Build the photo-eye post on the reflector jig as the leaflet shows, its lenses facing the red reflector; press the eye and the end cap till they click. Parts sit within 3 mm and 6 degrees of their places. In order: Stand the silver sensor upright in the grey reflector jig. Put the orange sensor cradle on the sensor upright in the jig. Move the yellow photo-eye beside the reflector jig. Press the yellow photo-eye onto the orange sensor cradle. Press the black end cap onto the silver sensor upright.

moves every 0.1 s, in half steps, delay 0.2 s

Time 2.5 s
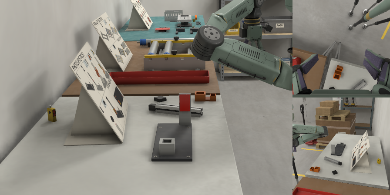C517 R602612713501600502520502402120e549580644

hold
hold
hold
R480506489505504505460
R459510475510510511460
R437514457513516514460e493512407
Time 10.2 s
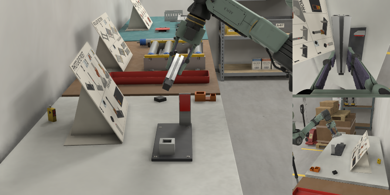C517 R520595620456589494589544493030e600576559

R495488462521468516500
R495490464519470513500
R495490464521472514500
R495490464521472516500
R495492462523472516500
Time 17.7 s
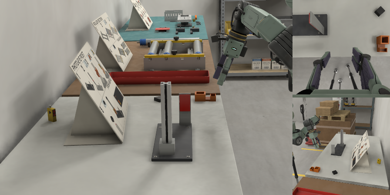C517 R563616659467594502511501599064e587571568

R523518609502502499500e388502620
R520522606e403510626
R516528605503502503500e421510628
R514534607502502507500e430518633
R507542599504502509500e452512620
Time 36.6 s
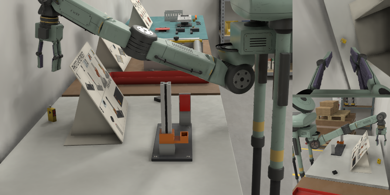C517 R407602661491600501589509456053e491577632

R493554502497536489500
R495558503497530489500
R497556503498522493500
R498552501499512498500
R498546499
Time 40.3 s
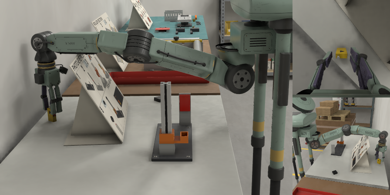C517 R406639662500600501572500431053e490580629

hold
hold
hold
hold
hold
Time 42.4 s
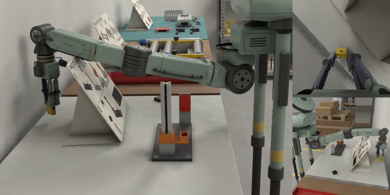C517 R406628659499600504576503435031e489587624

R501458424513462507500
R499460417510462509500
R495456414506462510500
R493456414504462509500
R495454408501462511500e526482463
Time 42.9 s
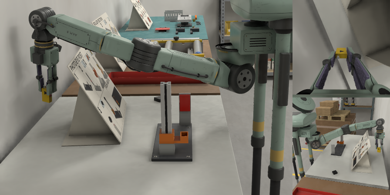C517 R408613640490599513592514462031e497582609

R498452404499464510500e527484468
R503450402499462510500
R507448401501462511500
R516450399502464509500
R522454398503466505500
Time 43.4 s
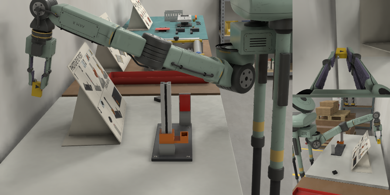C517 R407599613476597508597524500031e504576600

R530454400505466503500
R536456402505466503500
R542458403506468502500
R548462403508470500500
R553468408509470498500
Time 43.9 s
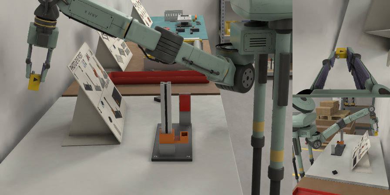C517 R416586586471596504591527531031e513571593

R560470406507468498500
R565476409507468496500
R570484415508470494500
R578492415508470492500
R582500422508472492500
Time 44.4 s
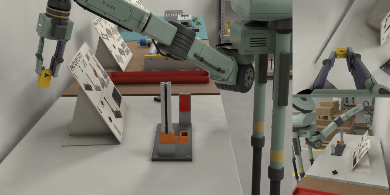C517 R432579562472596503579521557031e522567587

R591510429508472492500
R592522439507474489500
R596534450505476489500
R596544463505478489500
R599556470504478486500
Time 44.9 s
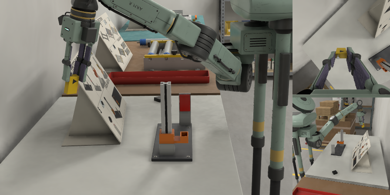C517 R453582545478598503566512575031e539569575

R594562479504482486500
R590572488502484486500
R586574493501486488500e591522476
R583580497501488488500
R579584500501488490500
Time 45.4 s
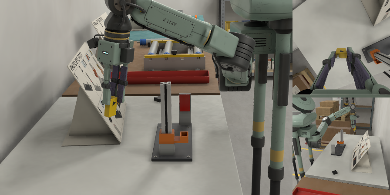C517 R480600539489599501551505586031e566576565

R574592503501490490500
R565592504501492490500
R554594506500494492500
R540590506502494494500
R524574504
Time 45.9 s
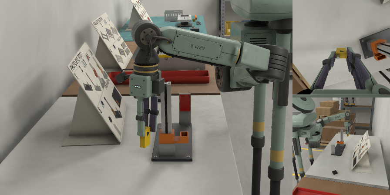C517 R497621540497600500544501590031e585585562

R512550501501500498500
R506528502
hold
hold
hold
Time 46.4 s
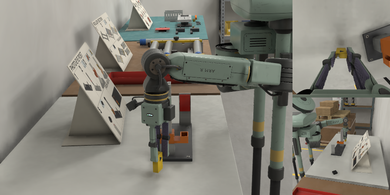C517 R502636541499600500543500590031e589591561

hold
R498506499
R498514499
R500518500
R500516500498500499515
R500510500
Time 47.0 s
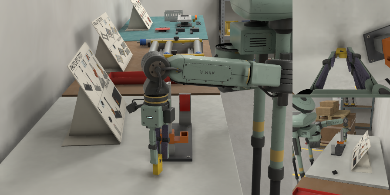C517 R502638541499600500543500590031e589592560

R499504502500500500500
hold
hold
hold
hold
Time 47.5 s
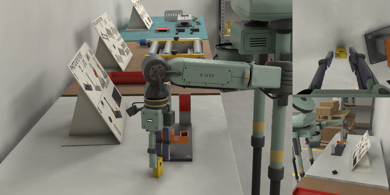C517 R502639541499600500543500590046e590592560

hold
R501502498502500507500
R501504498507500514500
R502504499511498521500
R502504499512498524500
R502504499512500526500
R501506498512500526500
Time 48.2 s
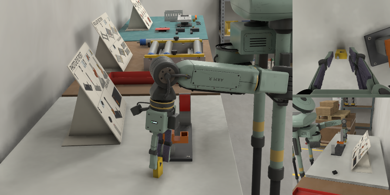C517 R502640540486599506542500591046e596598561

R501506498513500528500
R500506500514500526500
R502504501511500521500
R500504500506498516500
R500502500504500509500
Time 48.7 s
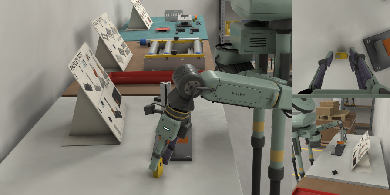C517 R502641540462591517542500591046e605610563

R501500498
hold
R500500500500500500473
hold
hold
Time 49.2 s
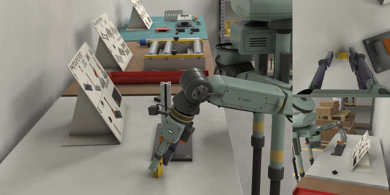C517 R502641540460590518542500591046e607612563

hold
hold
hold
hold
hold
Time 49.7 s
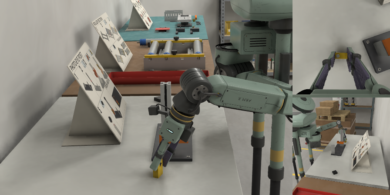C517 R502641540460590518542500591031e607612563

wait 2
Re498508499
Re494526498
Re486540496
R499498502e485534496
R501480502e490512497
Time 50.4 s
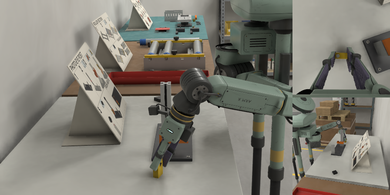C517 R502641540460590518542500591031e605617563

R503454503500498500500
R512428509500494500500
R521410516501492498500
R531404525501488498500
R539408533500486500500
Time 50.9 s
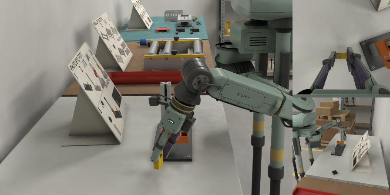C517 R504630542459590517539500592031e605612562

R547414543500486500500e529474514
R551422548500486500500e513506505
R558432556502484501500e506528502
R562444564502484501500e499540498
R561470574502484499500
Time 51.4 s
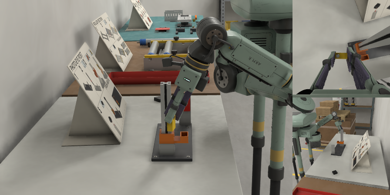C517 R516607552458590511527501596031e611608565

R554496578502484499500e492560498
R533536571502484499500e480584497
R502500499502500499500
R502500499
hold
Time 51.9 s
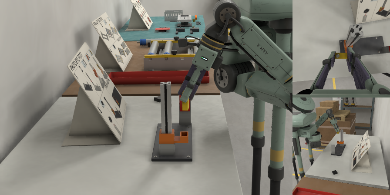C517 R524602563457590508519501598031e612612566

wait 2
R500500500
R498500501 B499500501
R496500501 B498500501
R491500502 B496500502
R486500505499502502500 B495500502
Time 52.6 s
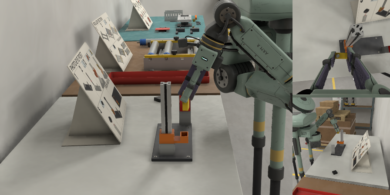C517 R524601563457590508519501598031e613611566

R484500506 B494500503
R482500506 B493500504
R478500507500502500500 B492500504
R475500508 B491500505
R471500509500502500500 B489501505
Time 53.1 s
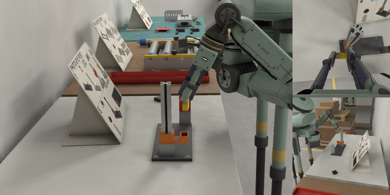C517 R524601563457590507519501598031e614611564

R471500509500502500500 B488501506
R468498510500502500500 B487500506
R466500512500502500500 B487500507
R464500513500504500500 B486500507
R462500511499504502500 B485500508
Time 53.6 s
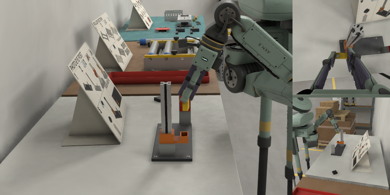C517 R524601563457590507519501598031e616608561

R460500512499504502500 B484500508
R459498514 B484501508
R457500514500502500500 B484501508
R455500513500504500500 B483500509
R455500515 B483500509
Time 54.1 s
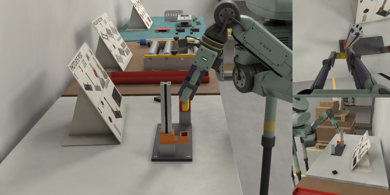C517 R524602563457590507519501598031e619605557

R457498516500504500500 B483500509
R455500515500504500500 B482500509
R455500515 B482500509
R457500516499502502500 B483501508
R455500513499504502500 B483501508
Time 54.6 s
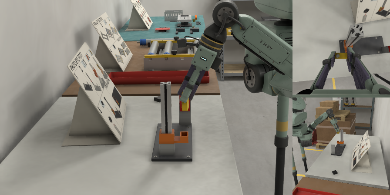C517 R524602563457590508519501598031e621602555

R455500513500504500500 B483500509
R459498514500504500500 B484500509
R461500515 B484500508
R460502512499502502500 B485501507
R462500511499504502500 B485500507
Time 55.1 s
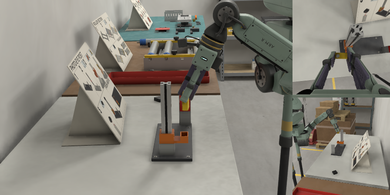C517 R524601563457590508519501598031e623599553

R464498511 B486500507
R466500512500502500500 B487500507
R470500511500502500500 B488501506
R471500509 B489500506
R473500508500502500500 B490500505
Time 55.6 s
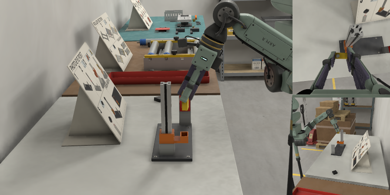C517 R524601563457590507519501598031e625597552

R477500509 B491500505
R480500505500502500500 B492500504
R484500504 B493500503
R486500505 B495500503
R489500503 B496500502
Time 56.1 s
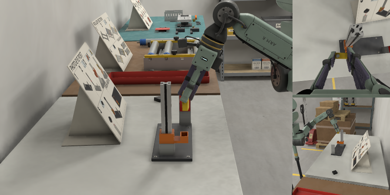C517 R524601563457590508519501598031e626596552

R493500502500502500500 B497500502
hold
hold
R498500499
hold
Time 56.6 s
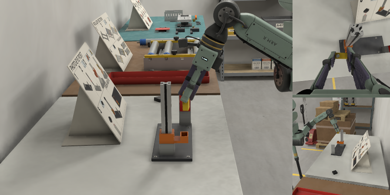C517 R524601563457590508519501598031e626595551

hold
hold
R507510514500498500500
R513522528500494500500
R515542539500490500500
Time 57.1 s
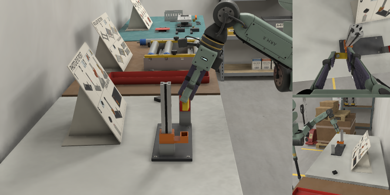C517 R525603565457590507518501598031e627596551

R510560542502488501500
R499568535502486501500
R489564526502488501500
R486552515
R486538507500498500500
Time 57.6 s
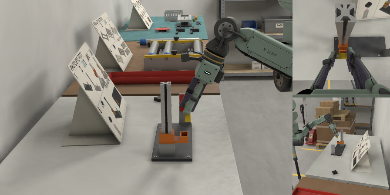C517 R525617573456590503508501600031e631602551

R489518501
hold
R500500500
hold
hold
R502504501
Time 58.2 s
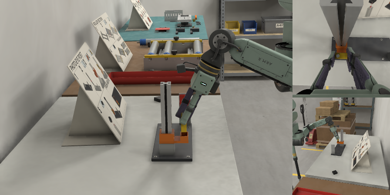C517 R523622574456590503507501600031e630604550

R504510501501498498500
R502516501
R500520500
R500522500
R500520500
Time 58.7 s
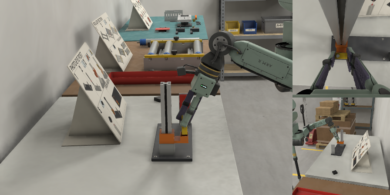C517 R524625574457590502506500600031e630605550

R500518500
R498518499
R498518499
R496520499500500500500
R496522499
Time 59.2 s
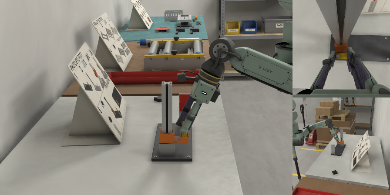C517 R524629574456590503506500600031e631608550

R496518499
R496512499
R498502499
R498494499
R500488500
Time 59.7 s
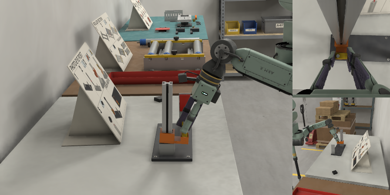C517 R524629574455590503507500600031e632608550

hold
hold
R500498500
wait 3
R501504498
R499508498500500500514
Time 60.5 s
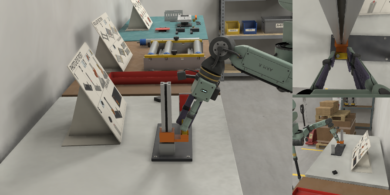C517 R524627574456590503506500600031e631607550

R499508498
hold
hold
R502498501
R506486500
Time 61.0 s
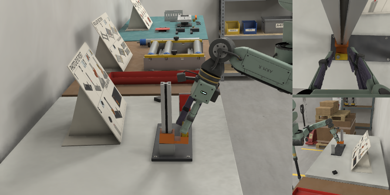C517 R524628574456590503506500600045e631607550

R513474499
R519462499
R521456499
R519462499
R515472500
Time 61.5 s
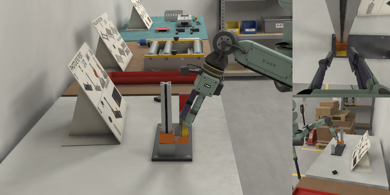C517 R527621574456590503506500600045e633604551

R508484500
hold
hold
hold
R505484514500504500516
R508464533499508498500
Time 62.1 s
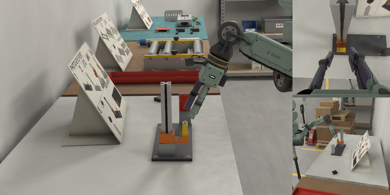C517 R529617573456590503506500600045e634602551

R506454564497514495500
R499454591497516495500
R496462604497518495500
R492468610497518495500
R489474613499518496500
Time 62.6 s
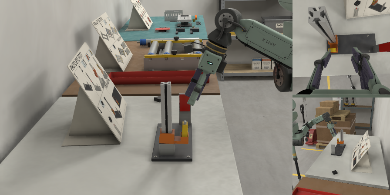C517 R530607591460591505518502598061e627592552

R485478612499518496500
R485482614499520496500
R485486612499520498500
R485490614499520498500e420464531
R484492616499520496500e410470537
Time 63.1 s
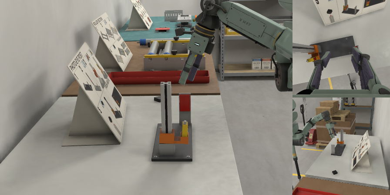C517 R527601618464593509533503594061e608579557

R482496615501518496500e395492539
R482500615501518498500e395494545
R483506613501520498500e394504551
R481508613501520498500e396506560
R481514613501518498500e407502565
